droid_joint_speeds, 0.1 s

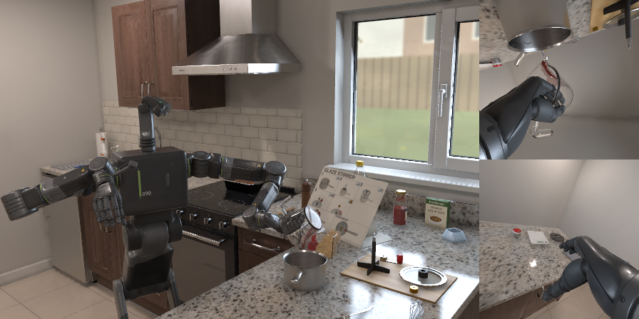R joints 79 62 -58 130 43 -88 86, 479 -239 304, 44 16 -88, 86 -37 36, 96, tips 15 -12 123, 21 106 124, 4 106 125, -13 107 122, -28 104 102. L joints 73 63 -101 112 -37 -73 -39, 551 376 243, 60 43 68, -79 15 60, 0, tips 16 -44 123, 21 -61 125, 4 -57 125, -13 -58 120, -27 -60 108. Torso joints 377. Base. Camera 1817 -511 744, -87 45 -19, 46 89 -3

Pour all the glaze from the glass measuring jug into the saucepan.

[0.00, 0.00, 0.00, 0.00, 0.00, 0.00, 0.00, 0.00, 0.000, 0.000, 0.000, 0.000, 0.000, 0.000, 0.000, 0.000, 0.000, 0.000, 0.000, 0.000, 0.000, 0.000, 0.000, 0.00, 0.00, 0.00, 0.00, 0.00, 0.00, 0.00, 1.00, 0.000, 0.000, 0.000, 0.000, 0.000, 0.000, 0.000, 0.000, 0.000, 0.000, 0.000, 0.000, 0.000, 0.000, 0.000, 0.000, 0.000, 0.000, 0.00]
